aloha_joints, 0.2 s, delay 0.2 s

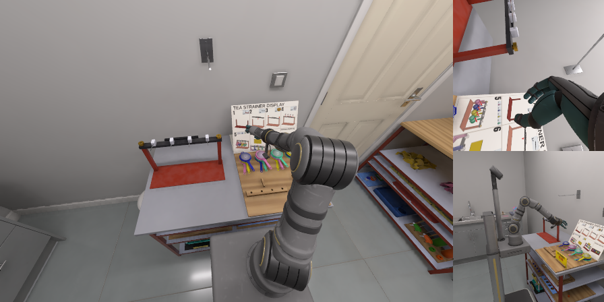R joints 24 19 4 114 -72 -42 13, 580 -62 1052, 67 -9 -74, 56 72 42, 33, tips 13 16 104, 18 62 105, 3 62 105. Torso joints 582. Base. Head -8 47. Camera 18 147 1554, 67 -9 -73, -14 -99 0
[0.420, 0.327, 0.062, 1.995, -1.250, -0.739, 0.221, 0.41, 0.013, 0.016, 0.104, 0.018, 0.062, 0.105, 0.003, 0.062, 0.105, 0.582, 0.000, 0.000, 0.000, -0.139, 0.821]

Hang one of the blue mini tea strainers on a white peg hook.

[0.286, 0.306, 0.075, 2.191, -0.344, -0.656, -0.153, 0.40, 0.013, 0.018, 0.104, 0.018, 0.062, 0.105, 0.003, 0.061, 0.105, 0.582, 0.000, 0.000, 0.000, -0.140, 0.821]
